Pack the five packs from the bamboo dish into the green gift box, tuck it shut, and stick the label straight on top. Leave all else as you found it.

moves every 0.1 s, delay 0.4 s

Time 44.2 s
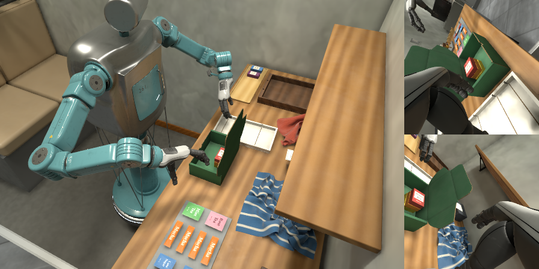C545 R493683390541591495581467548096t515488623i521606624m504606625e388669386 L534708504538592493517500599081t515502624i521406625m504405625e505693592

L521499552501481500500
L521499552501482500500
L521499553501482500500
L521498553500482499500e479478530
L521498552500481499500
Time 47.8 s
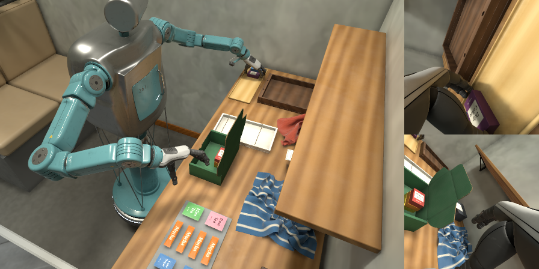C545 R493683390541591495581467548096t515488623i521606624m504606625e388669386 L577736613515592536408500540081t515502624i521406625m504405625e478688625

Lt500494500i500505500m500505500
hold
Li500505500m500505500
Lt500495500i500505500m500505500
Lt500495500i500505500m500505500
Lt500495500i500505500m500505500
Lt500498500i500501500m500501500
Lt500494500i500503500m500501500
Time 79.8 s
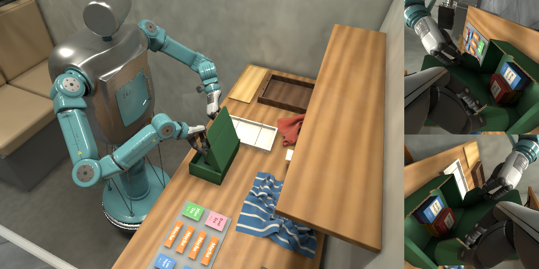C545 R506703431558576470552493585000t516529624i521542623m504543624e409689389 L522703467561576477529507596000t516472624i523459622m504458623e496693567

R490524506492500482500 L489525505492500482500
R491525505493499484500i498493496 L490525504492500484500
R493522504494499487500 L493522503494500487500
R495516503495500491500 L495516502496500491500
R498509502497500495500 L497509501498500495500
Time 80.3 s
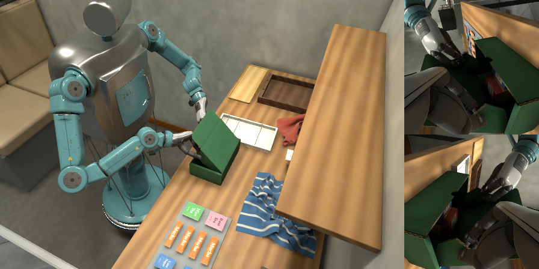C545 R500712434578548461550489586000t516529624i521542623m504543624e391701394 L517713470581548467532511594000t516471624i519458622m504458623e481706577

R499504501 L498504500499501498500
hold
R500501501
hold
Rt501510497i499494497 Lt501490498i501506497
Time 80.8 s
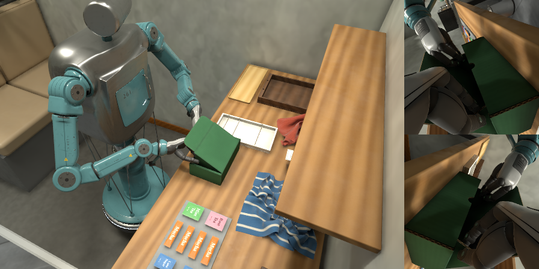C545 R499719435584534459548488587000t515529624i521543623m504543623e383708401 L515719470587534464534512593000t516471624i519458622m504458623e470711580

R500499500501500502500t500503499i500498499m500499500 L500499501501500501500t500497499i500502499
R500497498502500504500t500499500i500501500m500501500 L502497502502500503500t500501500i500499500m500499500
R500493494503500507500t500499500i500502500m500502500 L505493503503500507500t500501500m500498500
R500490491504500509500t500499500i500503500m500503500 L507490505504500510500t500501500i499497500m500497500
R500487490505500511500t501499500i500504501m500503500 L508487507505500511500t501501499i499497500m500497500
R499487491505500511500t501496500i500509501m499508500 L507487507505500511500t501504499i499491501m499492500
R494488495503500507500t500497500i501515502m499514501 L500488508504500507500t500503500i499483502m500487500
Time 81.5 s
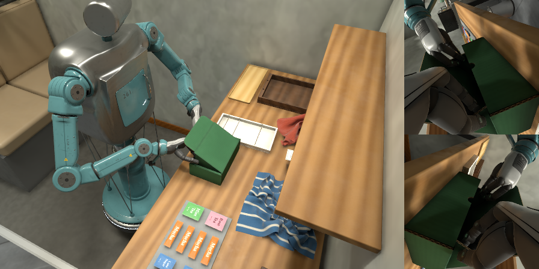C545 R498718434584537459548488587000t515528624i521543622m504543624e384707400 L515718471586536464534512593000t515473624i519458622m504458623e472710581

R488488502t500499500i501517501m500516500 L491488509t499501501i502481502m500484500
R482487508t500503500i500513501m500515499 L482487509t499497501i503486502m500483500
R480486510t500505500i499506501m501506500 L479486509t500495501i503495501m500493501
R482487509t500505500i499501501m501499500 L482487508t500495500m500500501
R486490507 L486490506t500495500i501502500
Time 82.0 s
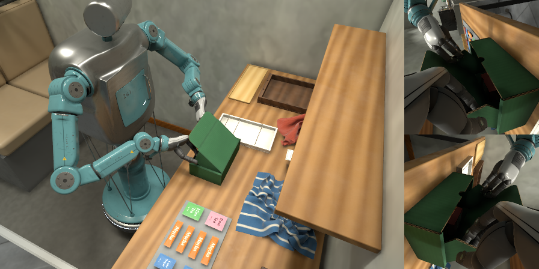C545 R497712431576553462550490586017t515524624i522555624m503557625e388697390 L516712475578553468532510594017t516477623i517445624m503444624e483702583

R493495504t500502500 L492495503
R498498501
hold
hold
R500500500
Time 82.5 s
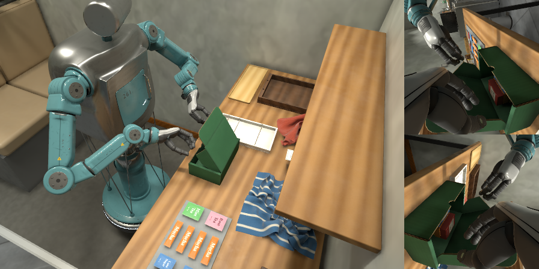C545 R488706435576553462550490586020t515529624i521564625m504564625e385696389 L507706478578553468532510594020t515471624i521436625m504436625e481702584

R499501497501501501500t500494500i500507500m500507500 Lt500507500i500493500m500494500
R496502493503503503500t500488500i500512500m500512500 L500500500501501499500t500511500i500489500m500489500
R492505484508506506500t500483500i500517500m500517500 L500500501501504497500
R487508473513509510500t500481500i500518500m500518500 L501500501502506496500
R485510465516513512500t500481500i500518500m500519500 L501500501503508495500
R488509463518515514500t500486500i500513500 L502500501505511493500
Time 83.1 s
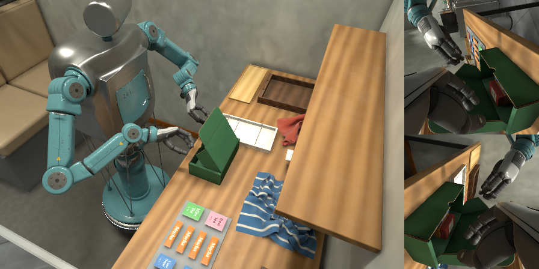C545 R487706434574555462551489585029t515525624i521569625m504569625e384695389 L507706478578553468532510594028t515474624i521432625m504431625e481702584

R495506466520516515500 L502500502506513492500
R505501472520517515500 L503499503506515491500
R514496478519518514500 L502499503506516490500
R522492484519518514500 L502499502506516490500
R528489487519518514500 L502499502506516490500
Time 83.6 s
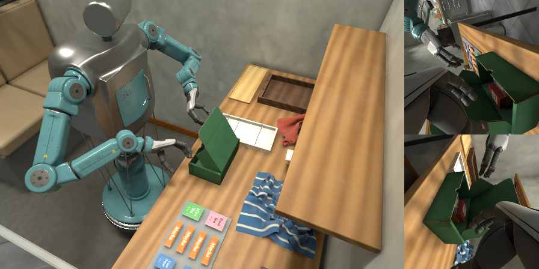C545 R481711418551579467572481567076t515501624i521592626m504593625e377686383 L508706479578547458548499588040t515480624i521426625m504425625e486695589

R532487490519518513500 L503497502507516490500
R533486493520518513500 L502495502507515490500
R532485493520518513500 L500493502507515490500
R532485493519518513500 L499490503507515490500
R531486494519518512500 L499487503507516490500
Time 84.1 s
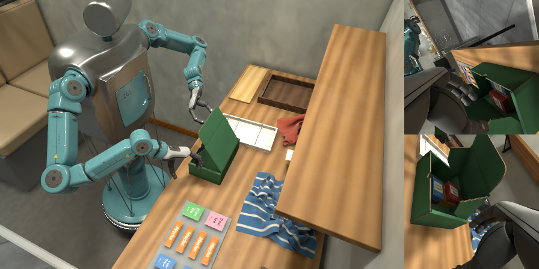C545 R491708410520597487593485533078t515500624i521593626m504593625e396688384 L508704479571539442569479569040t515480624i521426625m504425625e493681594

R531486495519518512500 L498485503508515490500
R530486495520518512500 L497483503508515489500
R530486496520518511500 L496480502508515489500
R529488497520518511500 L495479501508515489500
R527491500520518512500 L495478498508514488500
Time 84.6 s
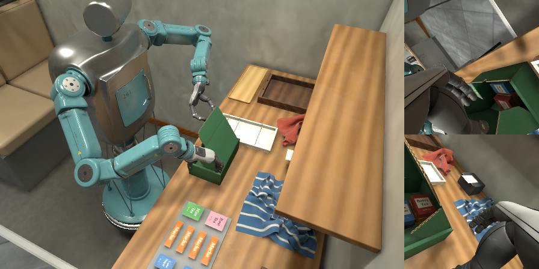C545 R507700409497598520600504499078t515500624i521593626m504593625e420684390 L508699480560536429579458545040t515480624i521426625m504425625e499667595

R524496503520518512500 L497479495507513488500
R522501507520518512500 L498481491507513487500
R519507511520517512500 L499483487508512487500
R516514516521516513500 L500484483508512486500
R513521521521516513500 L501486479507511486500
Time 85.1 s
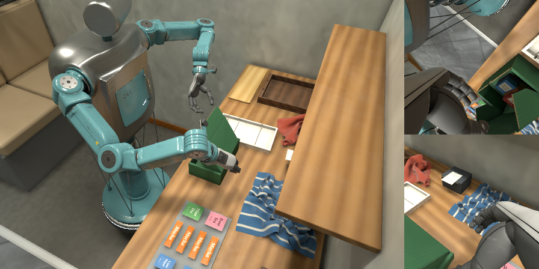C545 R521694410488581557591531474078t515500624i521593626m504593625e437674399 L505688480548535420575437517040t515480624i521426625m504425625e503658591

R510526526521516513500 L501488477506510486500
R508529529521516512500 L502489477506509486500
R507529529521515512500 L502491480505508488500
R506528527520514511500 L501493484504507490500
R505523523516511509500 L501495488503505493500
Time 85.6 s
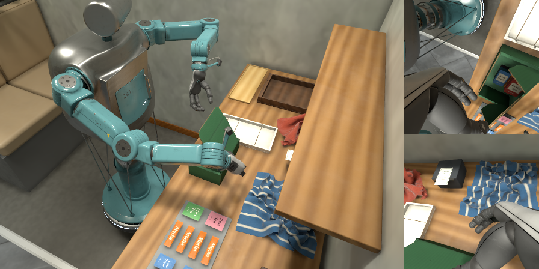C545 R529701421493552585571563468078t515500624i521593626m504593625e446672408 L505680470539536415559419493040t515480624i521426625m504425625e509651576

R503516516511508507500 L501496492502503495500
R502508508506504504500 L501498496
R501504503
hold
hold
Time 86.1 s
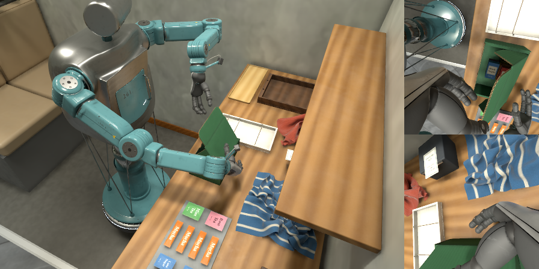C545 R532712434506523597551583477078t515500624i521593626m504593625e446679415 L506676462536536414543412481040t515480624i521426625m504425625e511647565

hold
R500500501 L501503499t500495500i500505500m501505500
R500500502 L504507497
R500501505 L507512496t500495500m500505500
R500502508 L509515496t500496500i500505500m500505500
R500502511 L509515496t500496500i500504500m500505500
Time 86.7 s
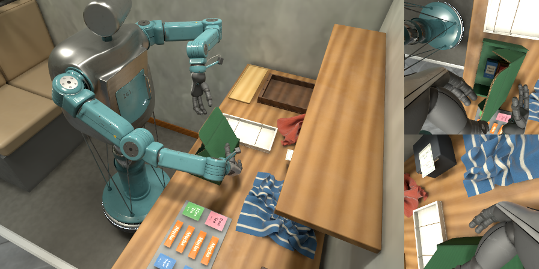C545 R532713435507521598549584478078t515500624i521593626m504593625e447679415 L506677462536536414543412481039t515480624i521427625m504426625e511647565

R499502513 L508513496i500505500m500505500
R499503514 L505509498t500496500i500505500m500505500
R500503514 L503505499t500496500i500505500m500505500
R500502513501500501500 Lt500496500i500505500m500505500
R499502510 Lt500496500i500505500m500505500
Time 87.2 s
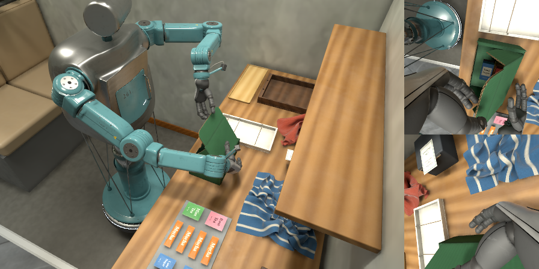C545 R532714439507521597549584478078t515500624i521593626m504593625e445683417 L510684460536536414543412481024t515473624i521434625m504434625e511651564

R499502507 Lt500496500i500505500m500505500
R499501505e497503498 Lt499496500i500505500m500505500
R499500504 Lt499496500i500505500m500505500
L500500500t500496500i500506500m500505500
L498502501499500497500t500499500i500501500m500503500
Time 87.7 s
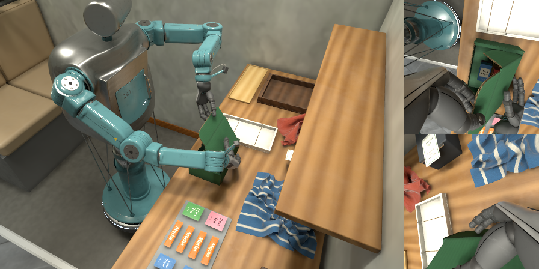C545 R532716445507520598548585479078t515500624i521593626m504593625e444686419 L511685460536536414543412481011t516468624i521442625m504442625e511651564

L497504501497500494500t502484494i499510495m500504497
L495506502495500489500t504469485i498520489m500508494
R500500501 L493509504493500484500t505459477i498527485m501511493
R500500501499500499500m500500501 L492512505491500479500t505463479
L492514504489500477500t504463479
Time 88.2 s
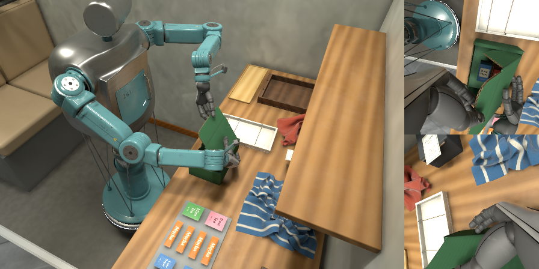C545 R532715446507520598549585479078t515500624i521593626m504593625e444687418 L510685460537533413539410483003t515465625i521446626m504448625e511652564

R499501500 L494515503488500476500
R499501500500500500500m500499500 L495515503488500475500t503462478
L497516502488499475500
R500501501500500500500 L498517501488499475500
Rm499498500 L500519501488500477500
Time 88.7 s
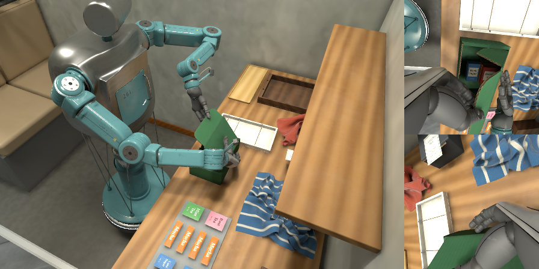C545 R531715446507521597550584478079t515500624i521593626m505594626e443688418 L506690461543505410505400497000t517462624i521448625m506450623e510662568

R499501500500500500500 L502520500489500478500
R499500500 L505519499491499481500
L506517498493499485500
Rm498498500 L506513498495500489500i498523487m499510495
L505509498497500493500
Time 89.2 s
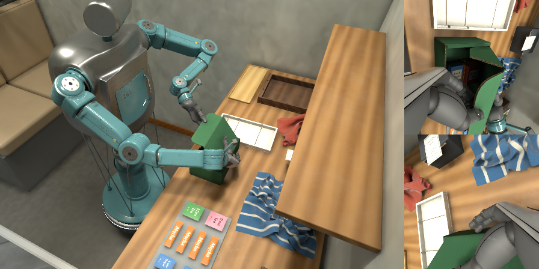C545 R531716446508522597550584478078t515500624i521593626m505594626e443688418 L505698462538470412465408516000t517462623i521448624m506450623e503680570

Lm498511493
hold
Rm498498499
hold
Lt506464480m503510495
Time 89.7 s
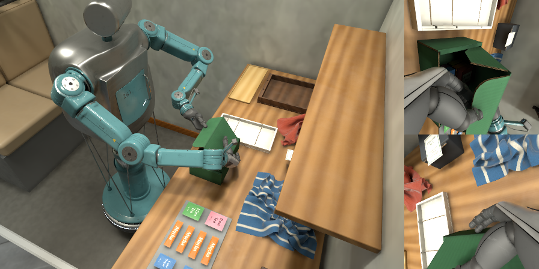C545 R531716446508522597550583478078t515500624i521593626m505594626e443688418 L506703462532457415449417523000t515461623i521449624m508449623e500687570

R500501500500500500500m498497500 L501501499t503480492i499512494m502506497
L502501499501500502500t500501500i500501500m499500500
L503502499503500507500i500499500m498500500e505492498
L503503499506500513500t500501500i500498500m499498500
R499500500 L502503498508500517500t500500499i500497500m499497500
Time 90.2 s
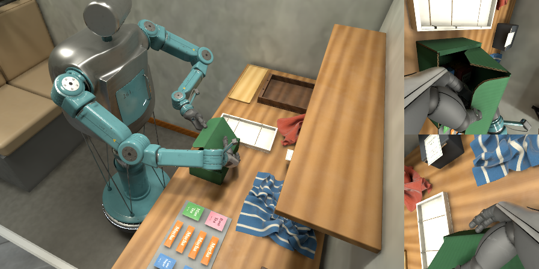C545 R531716446508522597551583478078t515500624i521593626m504594625e443688418 L506703462532457415449417523000t514461623i521449624m504449623e500687570

Rm499498501 L502503498510500520500t501500499i500496500m499496500
L502503499511500522500t501505500i500490501m500489501
L501503499512500524500t502511500i500485501m500484502
Rm500498500 L501503499512500524500t503512500i500486501m502486502
R500501501500500500500 L501502499512500524500t503509500
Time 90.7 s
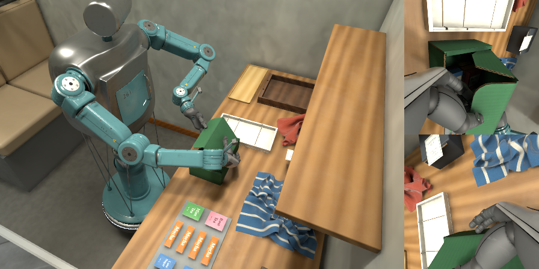C545 R531716446508522597551583477078t515500624i521593626m503593625e442689418 L507705461540474412470406514006t513468624i521446624m501447623e503681570

R499501501 L501501500512500525500t503504500
R499500501500500499500 L501501500512499525500t503500500m501499500
R499501501499500499500 L501500499512499524500t504497500m501499500
R499501501499500498500t498500500 L501499499512500524500t505496500
R498501502498500496500 L499500500510500521500t505495500
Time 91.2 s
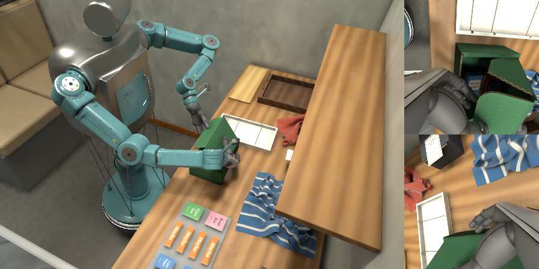C545 R531716446508522597551583477078t516500624i521593626m504593625e442689418 L507708461543510410512401495038t513484624i521430625m503431625e508667568

R497502502497500493500 L497505501508500517500t505494500
R496503503495499491500t497500500 L496509502506500514500t505494500
R496503502495500491500 L496510502506500512500t505494501
R496503502496499492500t497500500m499499500 L497511501505500510500
R496503502495498492500 L497511501504500509500t505496501
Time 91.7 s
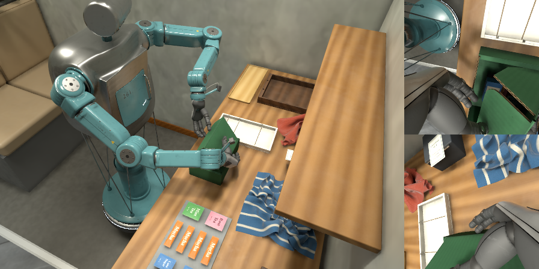C545 R531716447510524597556579475078t516500624i521593626m504593625e439692417 L505710462534540415547414479036t514481624i521430625m504430625e511658564

R497503502494497493500 L498511501503500507500t505498500
R497503502493497494500m499500500 L498511501502500505500t505500500
R498503502494497496500 L499510501
L499506500501500501500t504503500
L501501500t504504500
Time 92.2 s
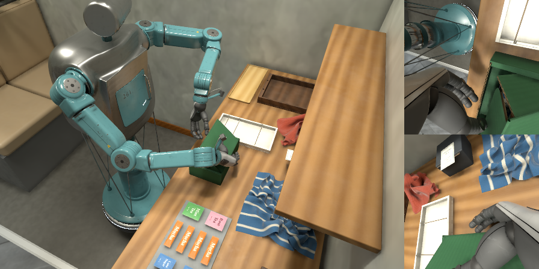C545 R529717447512531594568566470077t515500624i521593626m504593625e434698417 L502715463526550418560425473029t515474624i521430625m504430625e511659563

Lt503505501
Rt499500500
R499501500499500499500 Lt502506501
R499502501498499498500 L501501500500499500500
R499502502496498497500 L500504500t502507501
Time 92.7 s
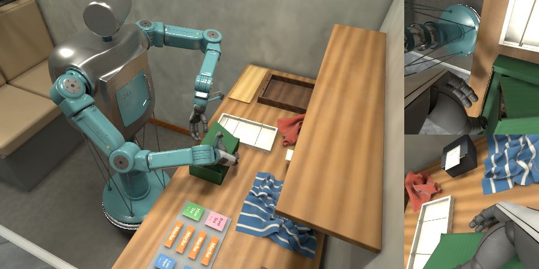C545 R528718448511535593572562468078t515500624i521593626m504593625e433698416 L502718464525552418562427472029t517474624i521430625m504430625e510661563

R499503504493496496500 L499509501500499501500
R498504504491495494500t497500500 L497512502t501506501
R498504504489495492500 L496511504500499500500
R497504503488496491500t496500500e492503493 L494507506
R497505503488497491500e491503492 L492499510t501504500
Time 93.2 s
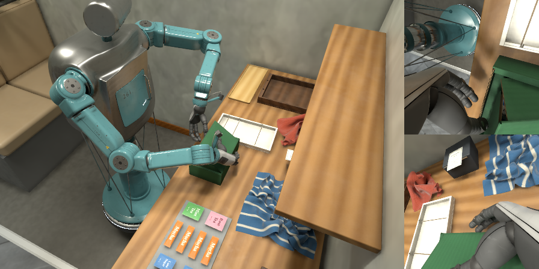C545 R528718448510540591575557467078t517500624i521593626m504593625e433699416 L501720464525552419562427472032t516477624i521430625m504430625e510662563

R498505503488497491500t494500500m501500500 L490492513
R499505502487497490500 L489489514
R500504502486497489500 L489489513t499497500
R499505501486498489500t494501500 L491491511t498495500
R500505500487498490500 L493493508
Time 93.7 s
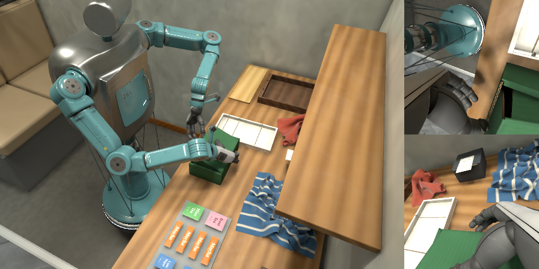C545 R527720449511555583585539463078t517500625i521593626m504593625e429700414 L497722468526552419562427473036t517481625i521430625m504430625e510663567

R500504500489499492500 L496497504
R500503500492499495500t495503499 L499499501
R500503499
L500500500
Rt496504500
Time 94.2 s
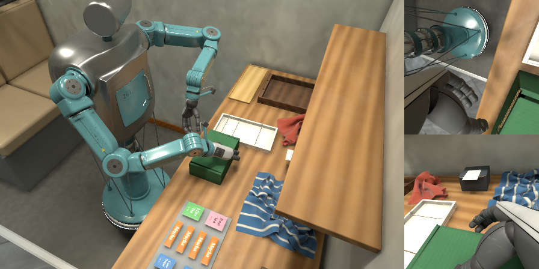C545 R527722449518569571590517461079t515498625i521593626m504593625e426702413 L493718473526552419562427473032t515477625i521430625m504430625e509661571

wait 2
R501498497t499509500i500495500m500494500 L501499500t500494500i500505500m500505500
R501493494t500514500i500490500m500489500 L502497501
R501484490t501513500i500489500m500488500 L504493503i500505500m500505500
R499477487499499498500t501512500i500489500m500488500 L506489505t501491498i500505499m500503499
R497475485496494497500t500511500i500489500m500488500 L508485506t500499500i500501500m500501500
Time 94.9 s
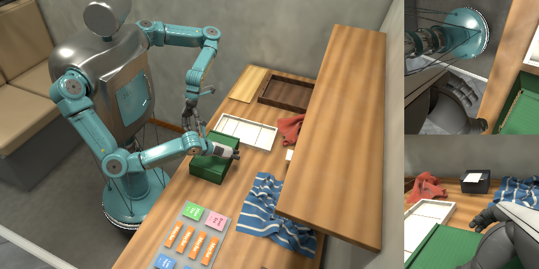C545 R527722449519571567591513461077t514500624i521592626m504592625e426702413 L493718473526552419563427473030t515476625i521431626m504430625e509661571

R495478485492488495500t500510500i500488500m500488500 L510482507
R494486487490485495500t500509500i500487500m500488500 L514481508500499500500e499485511
R494492491489484494500t500509500i500488500m500489500 L518481507501498499500
R494495493489485494500t500509500i500494500m500495500 L523485504502495497500t500501500
R493496493489485494500t500501499i500496499 L526490499503493496500
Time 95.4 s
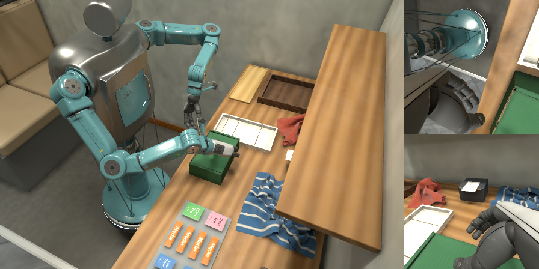C545 R526712442517575564594506468040t515519624i521574626m504573625e426698407 L496711476526552419563427473018t515469624i521436625m504435625e509657575

R493496493490484495500t502515496i499488496m500494498 L528496495503491495500
R493496494490484495500t500502500i500498500m500498500 L527500493503491495500
R493497494489485494500 L526502493503490494500
R493497494489485494500t500498501i500502501m499500500 L526502493504490494500
R493496494489484494500t501513496i499491497m500495498 L526501494504490494500
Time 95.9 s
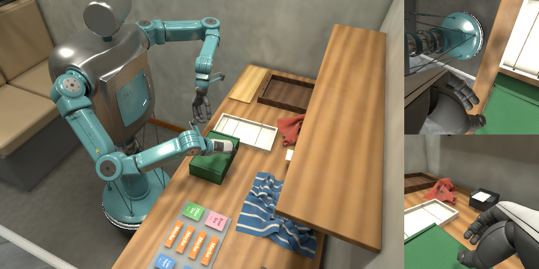C545 R523709438509585553600492495018t515529623i521561625m504563625e426693402 L508705477536553424561425476020t515471625i521436625m504435625e509652576

R493496493490484495500t500500501i500501500m500501500 L526501494503490494500
R492497494490485495500 L525501496503490495500
R492497494489485494500 L525500496504490495500
R492497494489484494500 L524499496504491494500e502493484
R493496494490484494500 L524499496503491494500
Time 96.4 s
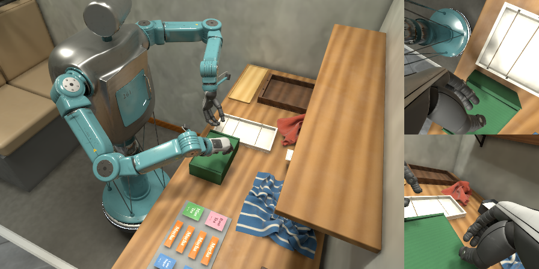C545 R519708434506593537595484526003t516539622i520555623m504559624e426689398 L523706475554553435557420481020t515471625i521436625m504435625e511651568

R493497494490485495500i500501500 L524499498503490494500
R492497494489485495500 L523498498504490495500
R491497493489484494500 L522497498504490494500
R492497493489484494500 L522497498503490494500
R492497494489485495500 L521497499503490494500
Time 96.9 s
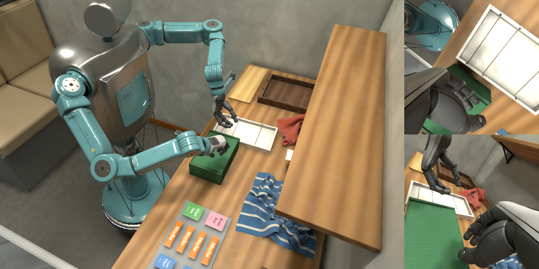C545 R515706430508597521582481554015t515532625i521562625m504562625e426686395 L536705474569551449552416486020t515471625i521436625m504435625e512649561

R492497494489485495500 L521497500504490495500
R491497494490484494500 L519497500503491495500
R492497494490485494500 L517497500503492495500
R493497494490486495500 L514497500503494496500
R493498495491488496500 L511497500502495497500
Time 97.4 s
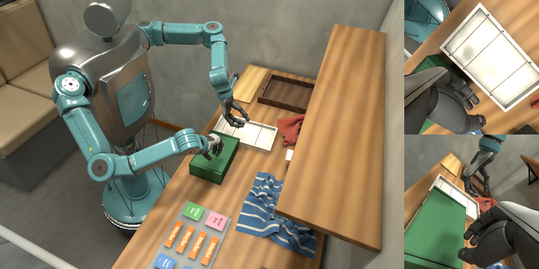C545 R511705426515599504562487578016t515532625i521562625m504562625e425683393 L548704474581547466546412488020t515471625i521436625m504435625e512647553

R495499496494491497500 L508498500501496498500
R497499498497494498500 L505499500
L502500500500499499500
hold
hold
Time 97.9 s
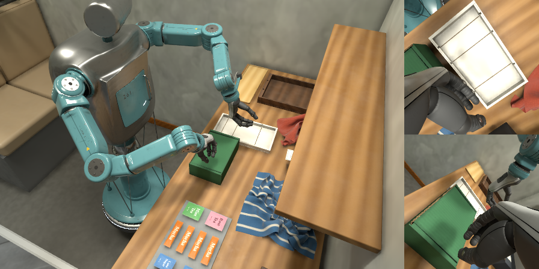C545 R508704423524597494541496591016t515532625i521562625m504562625e423681391 L555702474587543477542410490020t515471625i521436625m504435625e511647547

hold
B504501498
R500500500499500500500 B517501491
B533502482
B545502475
B549502473
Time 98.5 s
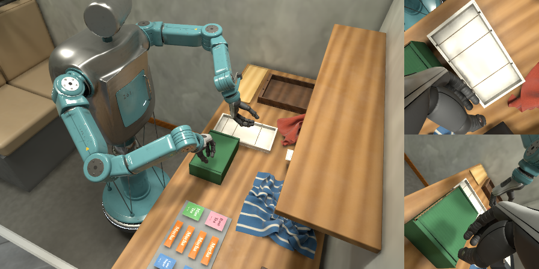C545 R507703422525597493539496592016t515532625i521562625m504562625e424681390 L556702474588542478541409490020t515471625i521436625m504435625e512647547

B545502476
B533502483
B515501492
hold
hold
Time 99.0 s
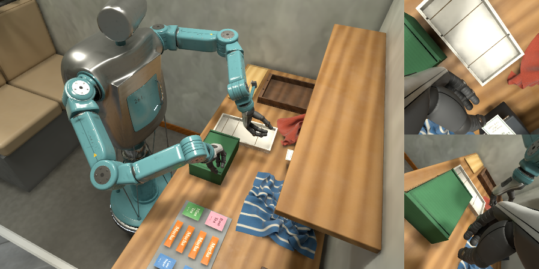C545 R519704406524597491546497589016t515532625i521562625m504562625e434681380 L572702454586542471540409487020t515471625i521436625m504435625e535647528

hold
hold
hold
hold
L493499503
